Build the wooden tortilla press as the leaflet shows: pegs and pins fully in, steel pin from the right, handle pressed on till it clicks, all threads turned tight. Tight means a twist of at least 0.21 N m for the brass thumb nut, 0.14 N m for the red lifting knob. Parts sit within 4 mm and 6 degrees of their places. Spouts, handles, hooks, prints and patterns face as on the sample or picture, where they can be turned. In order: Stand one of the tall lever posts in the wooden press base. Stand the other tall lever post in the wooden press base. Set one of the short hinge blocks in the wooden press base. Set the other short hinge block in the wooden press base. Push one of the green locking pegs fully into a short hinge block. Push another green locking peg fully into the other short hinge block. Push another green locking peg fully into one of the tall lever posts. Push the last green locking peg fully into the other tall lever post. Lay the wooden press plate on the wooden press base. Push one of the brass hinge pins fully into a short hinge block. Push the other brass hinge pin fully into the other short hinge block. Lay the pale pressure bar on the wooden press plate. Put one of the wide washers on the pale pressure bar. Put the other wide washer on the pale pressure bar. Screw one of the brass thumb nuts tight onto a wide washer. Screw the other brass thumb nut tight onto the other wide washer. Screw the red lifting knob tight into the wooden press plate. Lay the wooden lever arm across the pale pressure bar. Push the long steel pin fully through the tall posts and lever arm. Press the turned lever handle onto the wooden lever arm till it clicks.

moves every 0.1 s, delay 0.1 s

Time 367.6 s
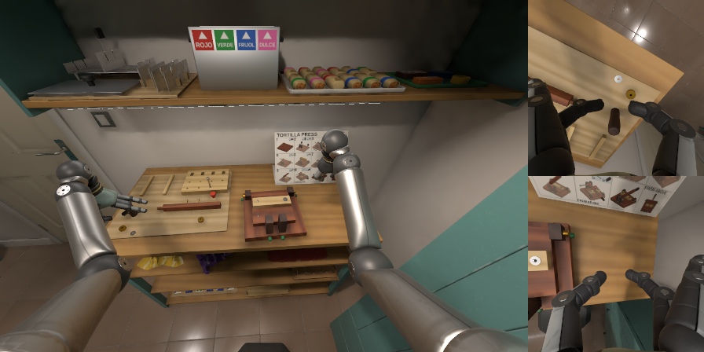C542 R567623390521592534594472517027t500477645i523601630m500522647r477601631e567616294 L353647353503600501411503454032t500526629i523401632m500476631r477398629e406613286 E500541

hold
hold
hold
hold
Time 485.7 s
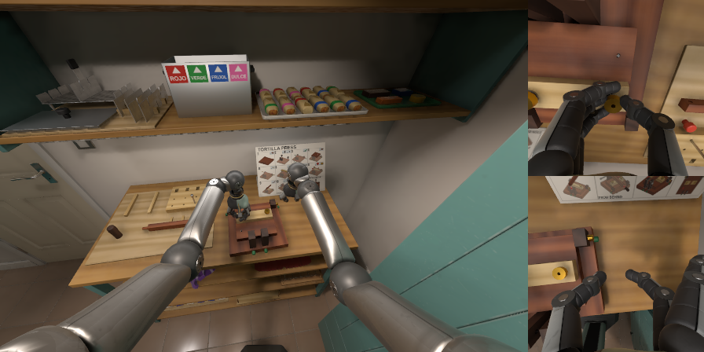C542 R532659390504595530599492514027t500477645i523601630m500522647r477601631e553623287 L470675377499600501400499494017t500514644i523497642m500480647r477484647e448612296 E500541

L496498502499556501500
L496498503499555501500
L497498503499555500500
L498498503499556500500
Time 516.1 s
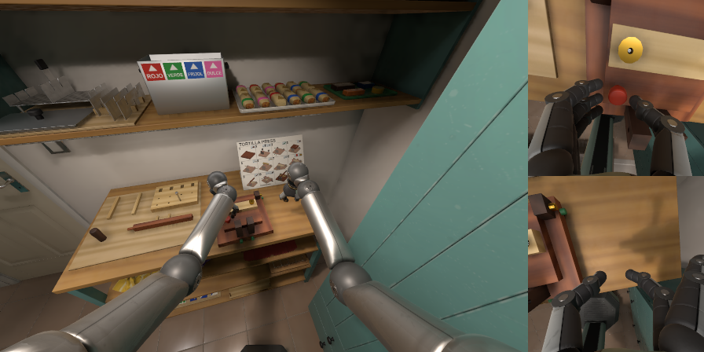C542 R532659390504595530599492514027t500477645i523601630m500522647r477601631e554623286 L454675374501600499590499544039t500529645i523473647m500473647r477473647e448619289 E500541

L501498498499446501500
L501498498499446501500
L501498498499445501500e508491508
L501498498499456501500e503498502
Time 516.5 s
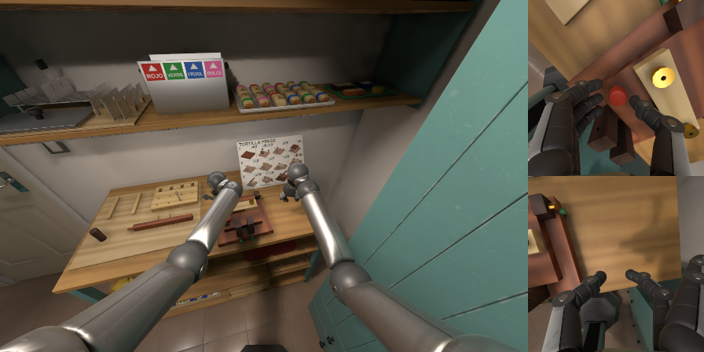C542 R532659389504595530599492514027t500477645i523601630m500522647r477601631e554623286 L455675374502600499530500595039t500529645i523473647m500473647r477473647e451614294 E500541

L499499497500477501500
L499498498500493500500
L499499498
hold
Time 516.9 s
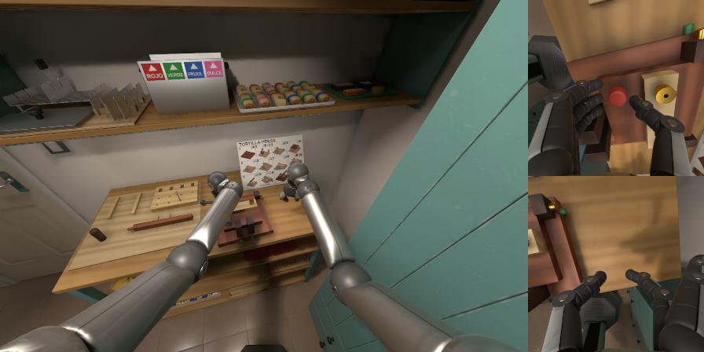C542 R532659390504595530599492514027t500477645i523601630m500522647r477601631e554623286 L455675374502600499499501600039t500529645i523473647m500473647r477473647e451614294 E500541

hold
L500503500t500497500i500503500m500503500r500504500
L500507502t500493500i500507500m500507500r500508500
L500505501t500490500i500510500m500510500r500506500
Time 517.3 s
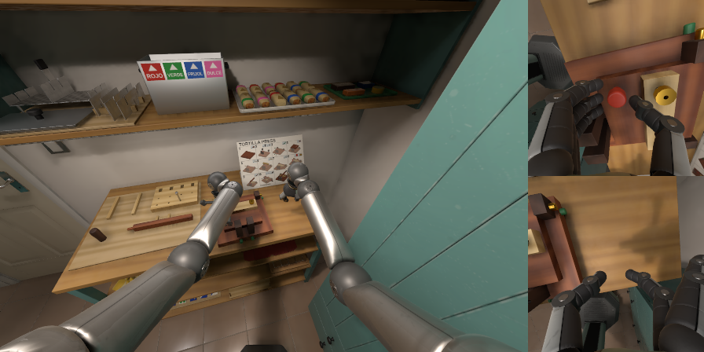C542 R532659389504595530599492514027t500477645i523601630m500522647r477601631e554623286 L455676374502600499499501600036t500528645i523474647m500474647r477475647e452613294 E500541

L500500499501503500500t500495500i500505500m500505500r500506500
L500498498501512500500t500495500i500506500m500499500r500506500
L499499498501523500500t500494498i500503499m500505499r500504499
L500499498501538499500t500481492i500510496m500513496r500509496
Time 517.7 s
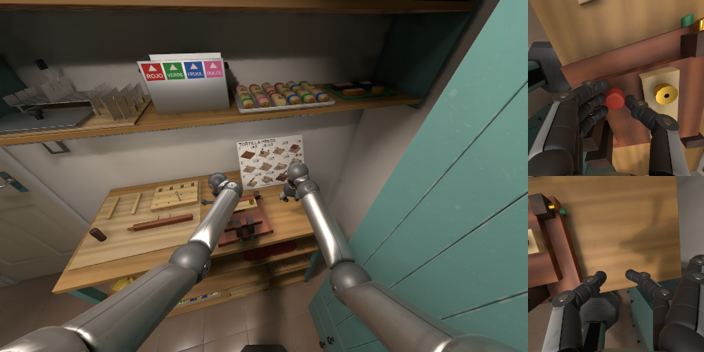C542 R532659390504595530599492514027t500477645i523601630m500522647r477601631e554623286 L455677375502600499512500599027t500521645i523482647m500477647r477483647e453613294 E500541

L500499498501549499500t500470484i500515493m500520493r500515493
L500499497501555499500t500468482i500515494m500522492r500515494
L500498496501556499500t500469483i500511496m500524491
L499498496501555499500t500472485i500505499m500525491
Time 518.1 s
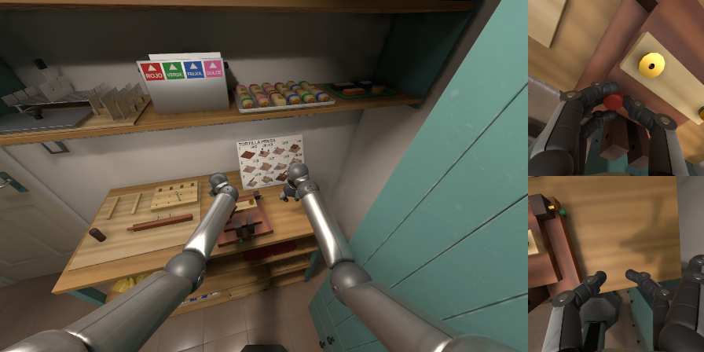C542 R532659389504595530599492514027t500477645i523601630m500522647r477601631e553622286 L455677374502600499575500566022t500516643i523497641m500477647r477497641e450618289 E500541

L498498496501556498500t500476488i500500501r500500501
L497499496501556498500t500480491i500497502m500521494r500497502
L497499496501556498500t500484493i500495503m500519495r500495503
L497499497501556498500t500487494i500494502m500517495r500494502
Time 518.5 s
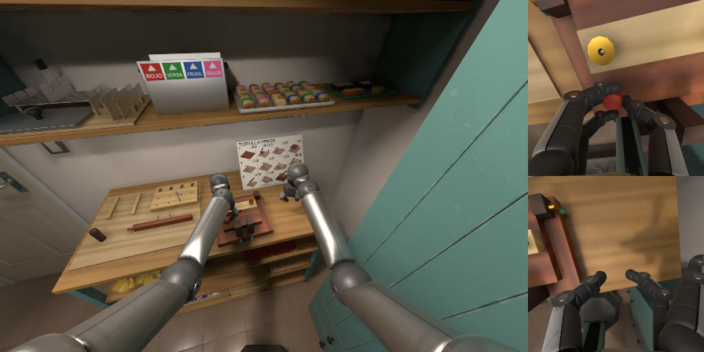C542 R532659389504595530599492514027t500477645i523601630m500522647r477601631e553623286 L455677374501600498599499490022t500516644i523498641m500476647r477498641e447622286 E500541

L497499498501556498500t500489495i500494502m500516496r500495502
L497499498501556498500t500491497i500495502m500515497r500495502
L497500498501556498500t500490496m500517495r500497501
L498500498501555498500t500489496i500499500m500518495r500499500
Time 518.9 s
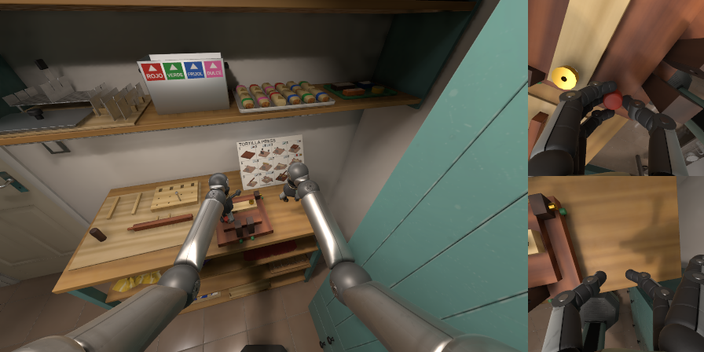C542 R532659390504595530599492514027t500477645i523601630m500522647r477601631e554623286 L455677374501600498559498419023t500517644i523491644m500476648r477492644e447623284 E500541

L499500498501555498500i500501500r500501500
L499500498501556498500
L499500499501555499500
L499500499500556499500
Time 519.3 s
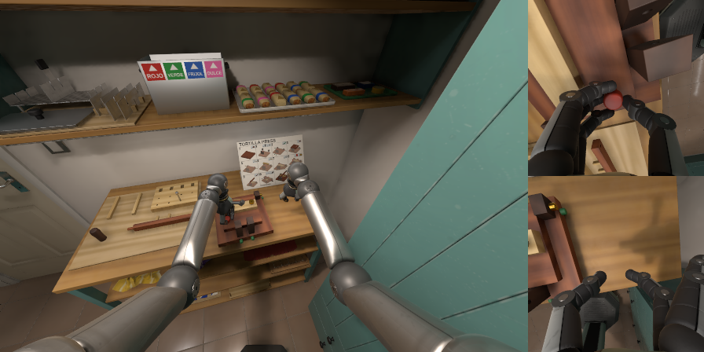C542 R532659390504595530599492514027t500477645i523601630m500522647r477601631e554622287 L454677373502600499481499402023t500517644i523492644m500476647r477492644e446624284 E500541

L500500499500555499500t500490496i500499500m500515496r500499500
L501500499500556499500t500491497m500514496
L501500499501552499500t500492497r500498500e495489513
L501500498500532499500m500516495
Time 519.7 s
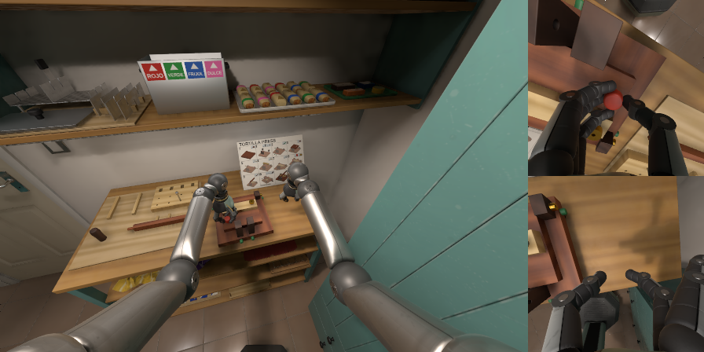C542 R532659390504595530599492514027t500477645i523601630m500522647r477601631e554622287 L454677374501600499415500447023t500517644i523491644m500476647r477491644e446622286 E500541

L502500498500512499500t500491497
Lt500490496m500517495r500501500
Lt500488496i500501500m500517495
Lt500491497m500513497
L503500498t500497499m500504499r500499500
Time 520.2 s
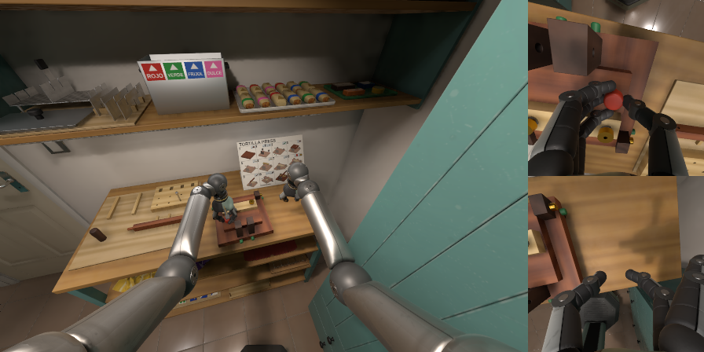C542 R532659389504595530599492514027t500477645i523601630m500522647r477601631e554623286 L454677374502600499406501465023t500517644i523491644m500477647r477491644e445620288 E500541

L504499499t500501500i500499500m500499500
L504496499i500498500r500498500
L503494498500497500500t500500499m500499500r500498500
L502495499500487500500t500500499i500498500m500498500r500498500
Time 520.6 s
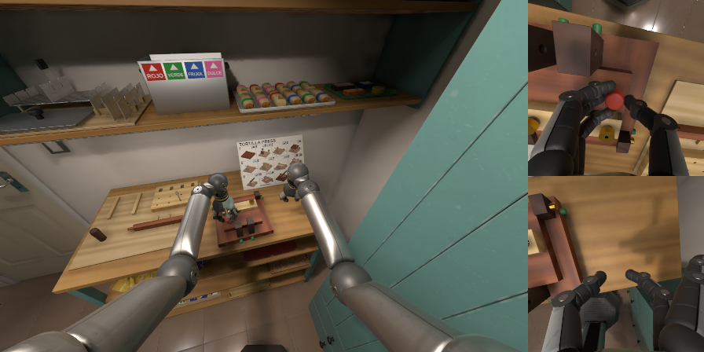C542 R532659390504595530599492514027t500477645i523601630m500522647r477601631e554623286 L455676374502600499406501465027t500520645i523490644m500476648r477490644e446620289 E500541

L501496499500475500500t500501499i500496500m500496499r500496500
L500498499499461501500t500505499i500489501m500494499r500490501
L500499500499450501500t500509500i500486502m500494499r500487502
L499499500499445501500i500488502m500497500r500489502
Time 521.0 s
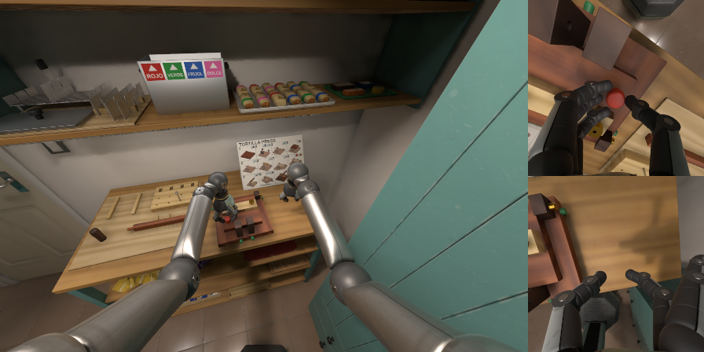C542 R532659390504595530599492514027t500477645i523601630m500522647r477601631e554623286 L455676374502600499431500428034t500523644i523484645m500472647r477483645e447621287 E500541

L499499499500444501500t500504501m500501500r500492502
L499499499500445501500i500496501r500496501
L499499499499444501500m500503500
L499499498499445501500r500499500
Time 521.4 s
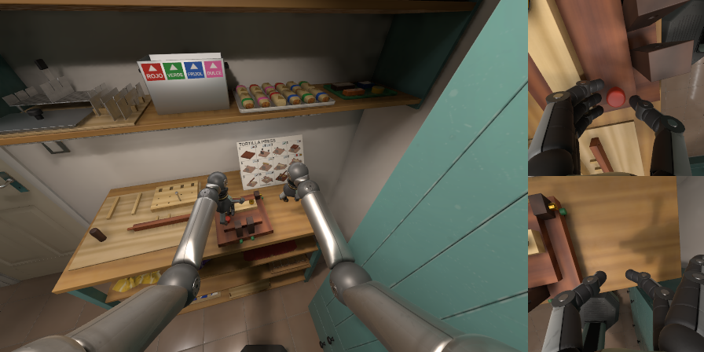C542 R532659390504595530599492514027t500477645i523601630m500522647r477601631e554623286 L454676374502600499506499400040t500529645i523474646m500471647r477474647e447623284 E500541

L500499498500444502500
L500499498500445502500
L500499499499444501500
L500499499499444500500
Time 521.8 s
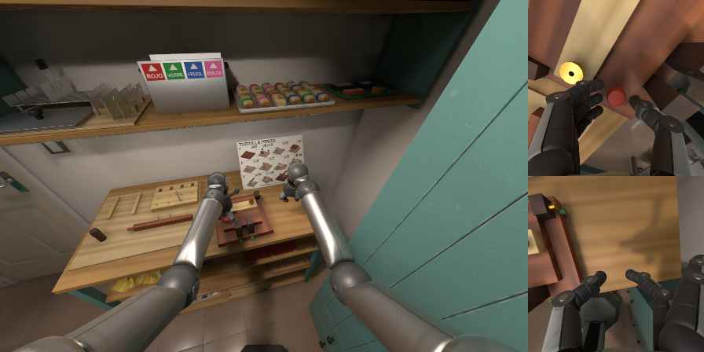C542 R532659390504595530599492514027t500477645i523601630m500522647r477601631e554622286 L454676374502600500578499438039t500529645i523474647m500473647r477473647e446624284 E500541

L500499498500445501500
L500499498500445502500
L500498498499445501500
L500498499499444501500
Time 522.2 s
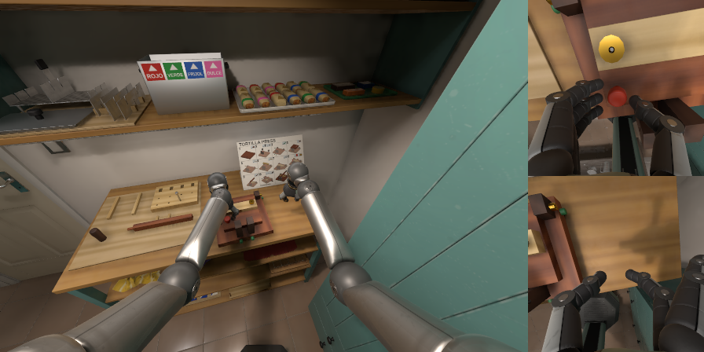C542 R532659390504595530599492514027t500477645i523601630m500522647r477601631e554622286 L454676374501600500599499515039t500529645i523474647m500473647r477473647e447622285 E500541

L501499499499444501500
L501499498499445501500
L501499498499445501500
L500498499499445501500e510486513
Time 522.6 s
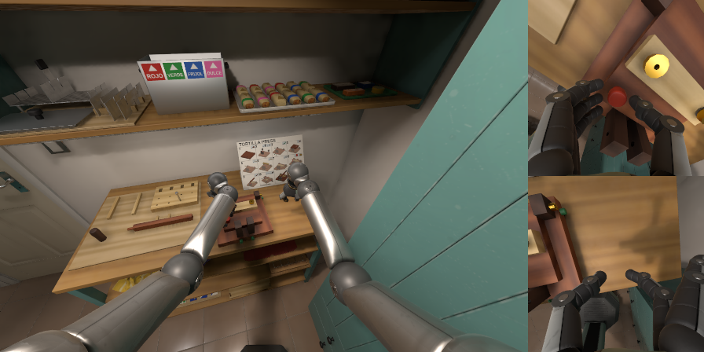C542 R532659390504595530599492514027t500477645i523601630m500522647r477601631e554622286 L454676374501600499555500584039t500529645i523474647m500473647r477473647e448619289 E500541

L500498499499449501500
L500499498500468501500
L501499498500488501500
hold
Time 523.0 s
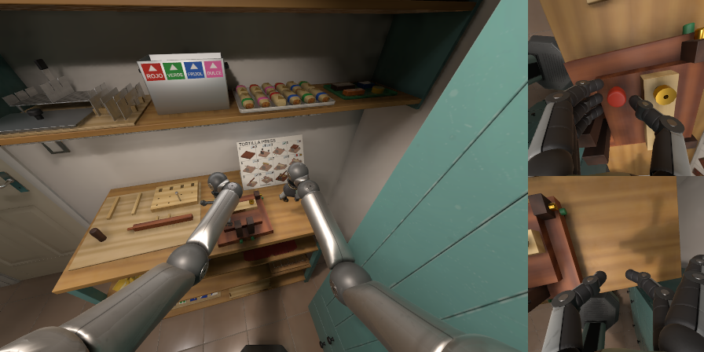C542 R532659389504595530599492514027t500477645i523601630m500522647r477601631e554622286 L455676374501600500498500600039t500529645i523474647m500473647r477473647e452614293 E500541

hold
hold
hold
L499498497
hold
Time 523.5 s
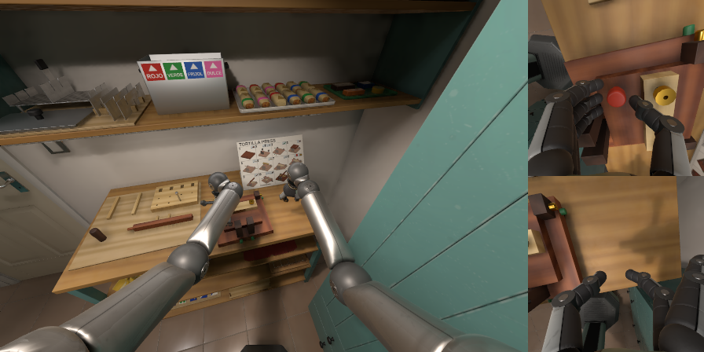C542 R532659389504595530599492514027t500477645i523601630m500522647r477601631e554623286 L455676374501600499498501600039t500529645i523474647m500473647r477473647e452614294 E500541

hold
hold
L499502500t500496500i500504500m500504500r500504500
L499505502t500493500i500507500m500507500r500507500
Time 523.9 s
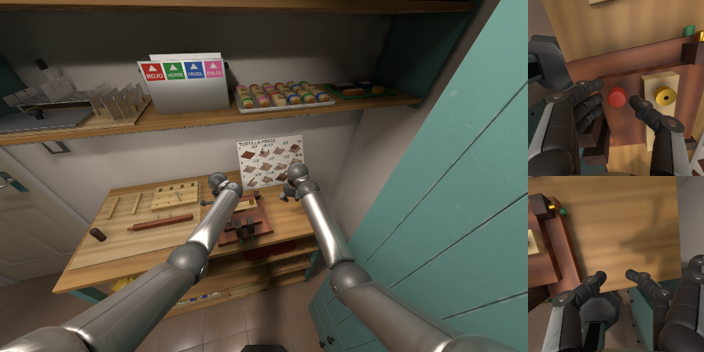C542 R532659389504595530599492514027t500477645i523601630m500522647r477601631e554623286 L454676374501600499498501600038t500529645i523474647m500473647r477473647e451614294 E500541

Lt500490500i500510500m500510500r500510500
L501500499500502500500t500495500i500505500m500505500r500505500
L500498498500512500500t500494500i500505500m500500499r500505500
L500499498500524499500t500493498i500503499m500505498r500503499
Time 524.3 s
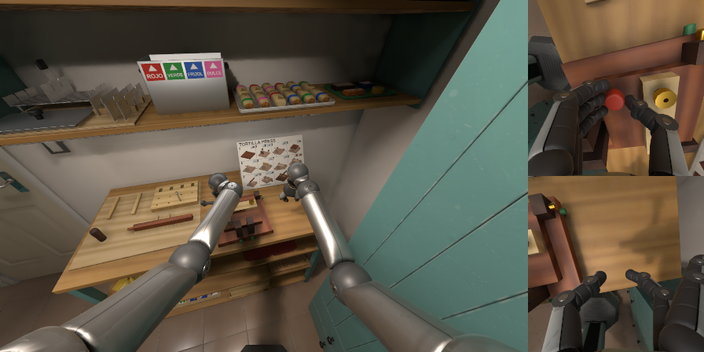C542 R532659390504595530599492514027t500477645i523601630m500522647r477601631e554623287 L454677375501600499501501600026t500521645i523482647m500478647r477482647e453613294 E500541

L500499498500538499500t500480491i500510496m500513496r500510496
L500499498501549499500t500471484i500514494m500519494r500515494
L500499497501554499500t500470483i500513494m500520493r500513494
L499499496501556499500t500472485i500509497m500522493r500509497
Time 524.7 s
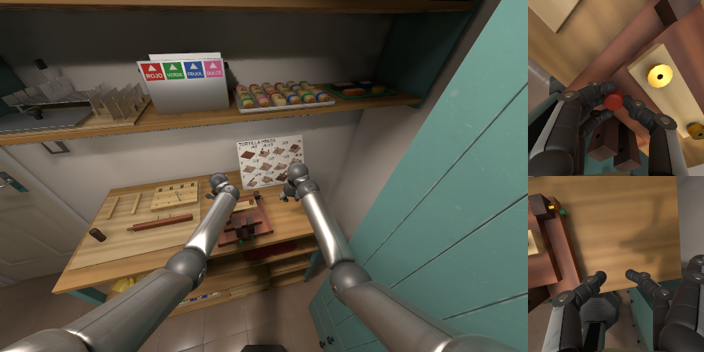C542 R532659389504595530599492514027t500477645i523601630m500522647r477601631e554622286 L455677374501600499558500581022t500517644i523493642m500477647r477493643e450617291 E500541

L498499495501556499500t500475487i500503499r500503499
L497499495501555499500t500478489i500500501r500500501
L496499496500555499500t500480491i500498502m500522494r500497502
L496499497500556498500t500482492i500497502m500520494
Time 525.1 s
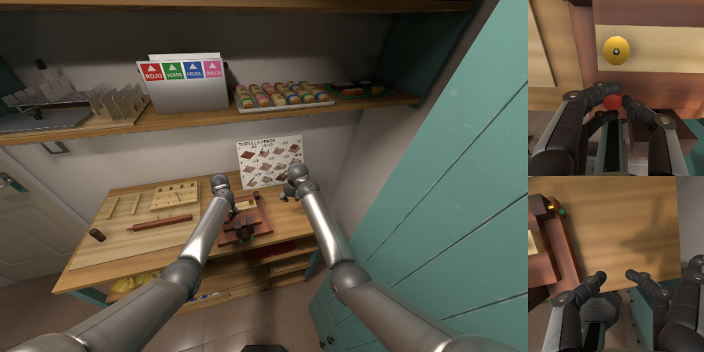C542 R532659389503595530599492514027t500477645i523601630m500522647r477601631e553623286 L455677374500600499599500512022t500516643i523498641m500476647r477498641e447621286 E500541

L496499497500555498500t500484493i500496502m500519495r500496502
L496499498501556498500t500485494i500496501m500515496r500496501
L496500498501556498500t500487495i500496501m500514496r500496501
L497500498500556499500t500488495i500497501m500515496r500497501
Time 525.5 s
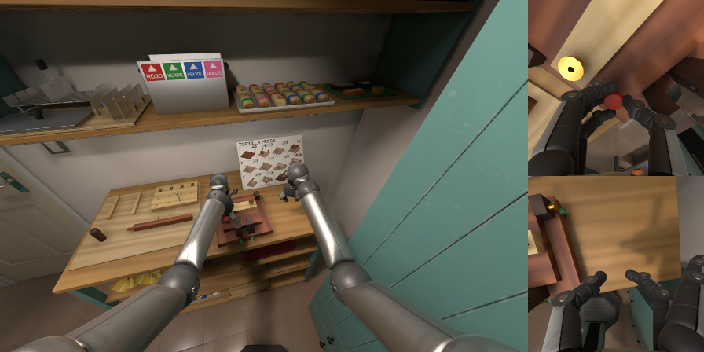C542 R532659389504595530599492514027t500477645i523601630m500522647r477601631e553623286 L455677374500600499575499434023t500517644i523494643m500477647r477494643e446623284 E500541

L497500498500555499500r500498501
L497500499500555499500
L497500499500557498500t500487495m500516496r500501500
L497500499500556498500r500501500
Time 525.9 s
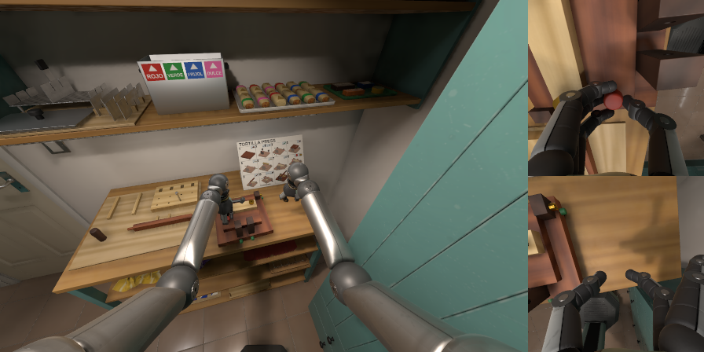C542 R532659390504595530599492514027t500477645i523601630m500522647r477601631e553622287 L454677374500600499503499400023t500517644i523492644m500477647r477491644e446624284 E500541

L498500500500556499500
L498500500500555499500
L499500500500556499500e495488514
L500500500500552499500t500489495r500499500
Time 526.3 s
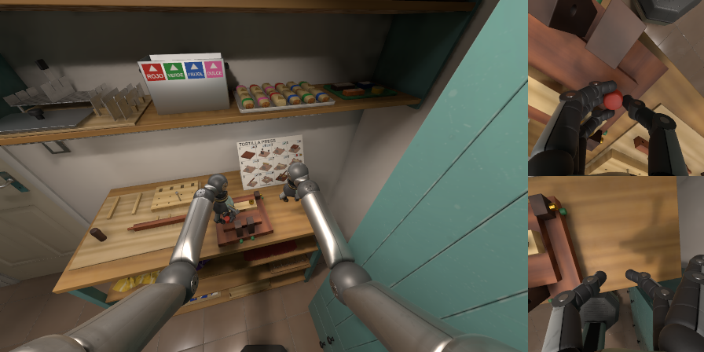C542 R532659390504595530599492514027t500477645i523601630m500522647r477601631e554622287 L453677374500600500428500431023t500517644i523492644m500477647r477492644e445623286 E500541

L500500500500533499500
Lt500490497
Lt500489496
Lt500488495
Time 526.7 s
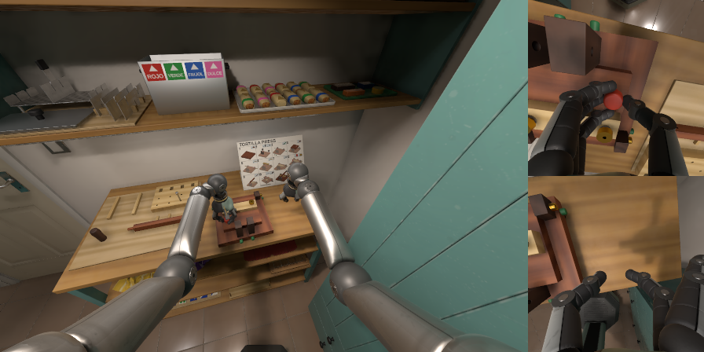C542 R532659390504595530599492514027t500477645i523601630m500522647r477601631e554622287 L453677374501600500407501464023t500517644i523492644m500477647r477492644e444620289 E500541

Lt500491497m500512497
L502500499t500497499m500504499
L503499500500500500500t500501500m500499500
L503497500i500499500r500499500
L502494499500498500500i500498500m500499500r500498500
L502494499500488500500t500500499i500498500m500498500
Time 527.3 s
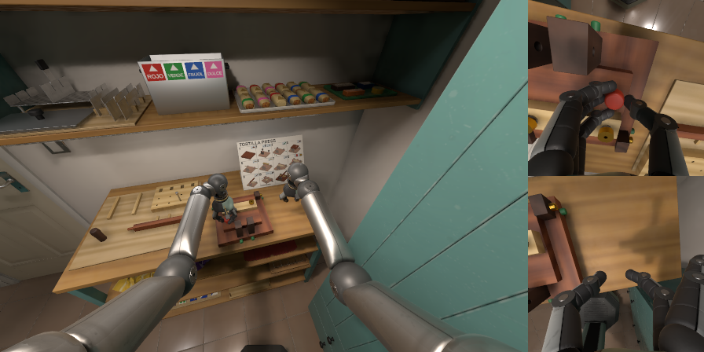C542 R532659390504595530599492514027t500477645i523601630m500522647r477601631e554623287 L454677374501600500407501464026t500520645i523492644m500476648r477491644e445620289 E500541

L502497499500476500500t500502499i500496500m500496500r500496500
L501498499499462500500t500506499i500490501m500494499r500490501
L500498499499450501500t500509500i500486502m500494499r500486502
L500499500500445501500i500487502m500497499r500487502
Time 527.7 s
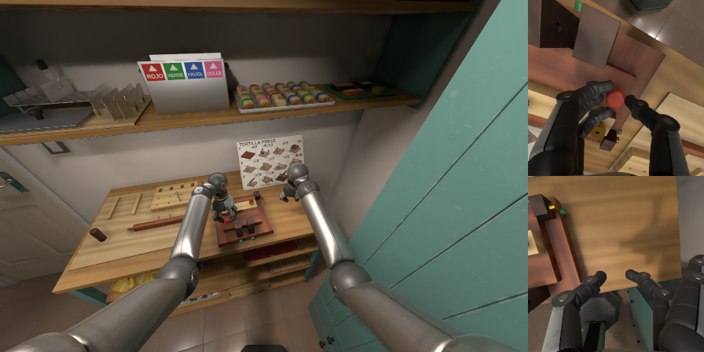C542 R532659390504595530599492514027t500477645i523601630m500522647r477601631e554623286 L454676374501600499424500435032t500522644i523487644m500473647r477487644e446621287 E500541

L500500499500445501500t500504501m500499500
L499499499500445501500i500495501m500502500
L499498499500445501500m500503500r500498501
L499499498500445500500
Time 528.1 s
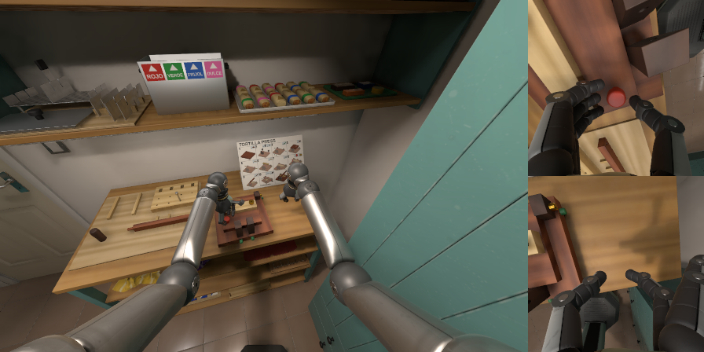C542 R532659390504595530599492514027t500477645i523601630m500522647r477601631e554623286 L454676374501600499495499400042t500529645i523475646m500470647r477475646e446623285 E500541

L500499498500444500500
L500499498500445501500
L500499499500446501500
L500499498499445501500
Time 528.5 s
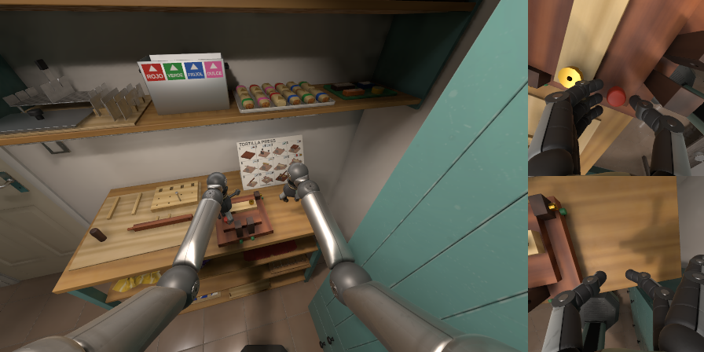C542 R532659390504595530599492514027t500477645i523601630m500522647r477601631e554623286 L454676374502600500571499429039t500529645i523473646m500472647r477473647e446624284 E500541

L500499498499445501500
L500499498500445501500
L500499498500445501500
L500499499500445500500
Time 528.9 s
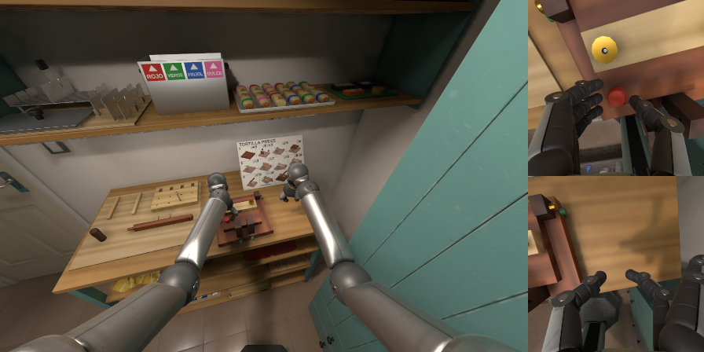C542 R532659390504595530599492514027t500477645i523601630m500522647r477601631e554623286 L454676374501600500600499504039t500529645i523473646m500472647r477473647e446623285 E500541

L501499499500444500500e505493509
L501499498499445501500
L501498498499445501500
L501498499499445501500
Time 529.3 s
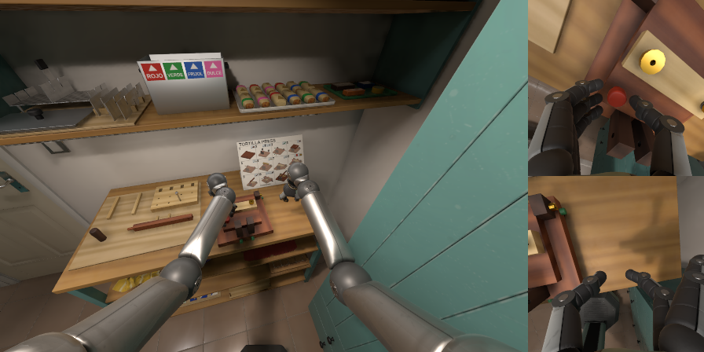C542 R532659390504595530599492514027t500477645i523601630m500522647r477601631e554623286 L454676374501600500564499576039t500529645i523473646m500472647r477473647e448620288 E500541

L501499498499449500500
L501498498500468500500
L500498498500489501500
hold
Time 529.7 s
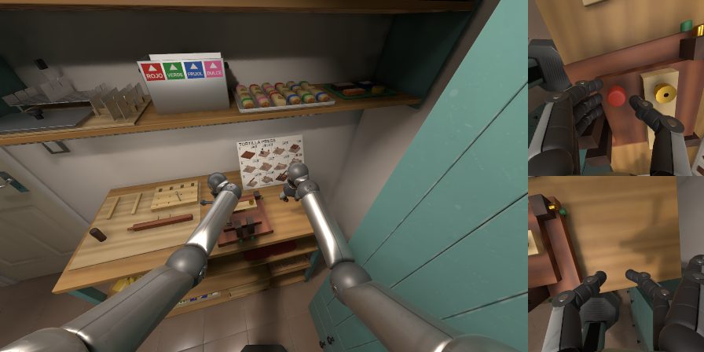C542 R532659389504595530599492514027t500477645i523601630m500522647r477601631e554622286 L454676374501600501501499600039t500529645i523473646m500472647r477473647e451615292 E500541

hold
L499502500t500498500i500501500m500502500r500502500
L499505501t500494500i500505500m500505500r500506500
L500503500t500491500i500508500m500508500r500509500
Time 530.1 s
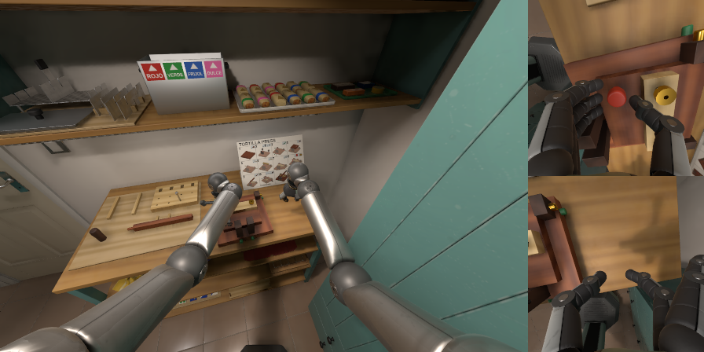C542 R532659390504595530599492514027t500477645i523601630m500522647r477601631e554623286 L454676374500600500499500600039t500529645i523473646m500473647r477474647e451615293 E500541

L499500499500502500500t500494500i500510500m500510500r500505500
L499499498500512500500t500494500i500504500m500505500r500506500
L499499498501524500500t500495500i500504501m500500499
L499499499501538499500t500486495i500505498m500508497r500507498
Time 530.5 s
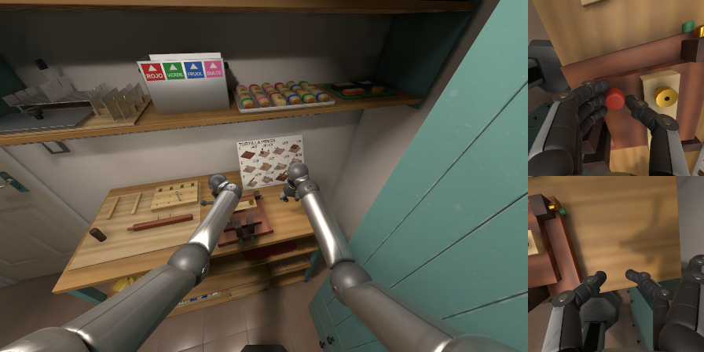C542 R532659390504595530599492514027t500477645i523601630m500522647r477601631e554623286 L454677374500600500507500600026t500522645i523482646m500478647r477481647e452615293 E500541

L500499498500549499500t500474487i500512495m500516494r500512495
L501499497500555500500t500469482i500514493m500520493r500515493
L500499496500556500500t500473485i500509496m500519493r500509495
L499498496500555500500t500475487i500505499m500522493r500505498
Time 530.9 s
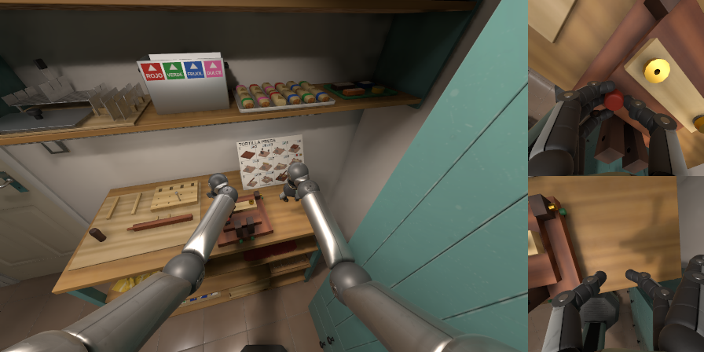C542 R532659389504595530599492514027t500477645i523601630m500522647r477601631e554622286 L454677374500600500568500574022t500517644i523492642m500477647r477493643e449619288 E500541

L498498495501556499500t500477489i500501501r500501501
L497499496501556499500t500478489i500500501r500500501
L497499496500555499500t500479490i500499500m500522493r500499501
L496499497500555499500t500481492i500498501m500521494r500498501
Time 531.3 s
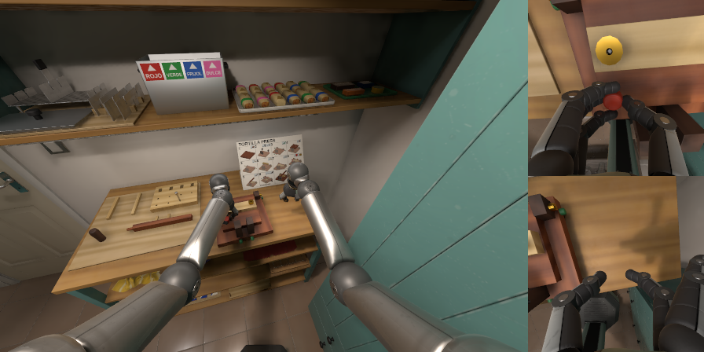C542 R532659389503595530599492514027t500477645i523601630m500522647r477601631e553623286 L455677374500600500600500500022t500516643i523496642m500476647r477497641e446623285 E500541

L496499497500556499500t500483492i500497501m500520494
L496499498500555499500t500483493m500519494r500497501
L496500498500555499500t500484493i500498501
L496500498500556499500t500485494i500498501m500517495r500498501
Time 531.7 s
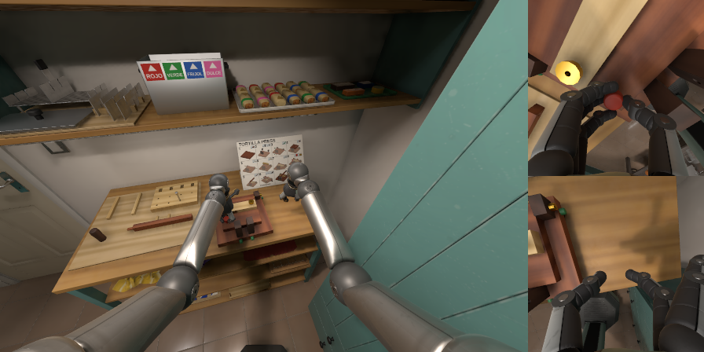C542 R532659389504595530599492514027t500477645i523601630m500522647r477601631e553623286 L454677374500600500568500427022t500517644i523494642m500477647r477495642e446624283 E500541

L496499498500556500500i500498501r500498501
L497500499500556500500t500486494
L497500499500556499500
L497499500500556499500t500487495i500499500m500517495
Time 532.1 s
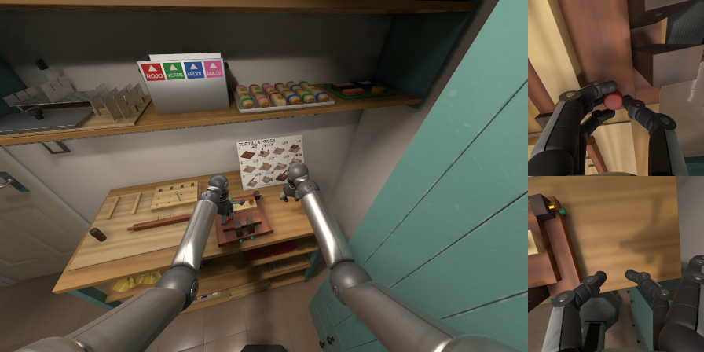C542 R532659390504595530599492514027t500477645i523601630m500522647r477601631e553622287 L454677373499600500492500400023t500517644i523492643m500477647r477493643e445624283 E500541

L498500500500556499500e496489514
L498500500500555500500
L499499500500552500500
L499499499499533500500
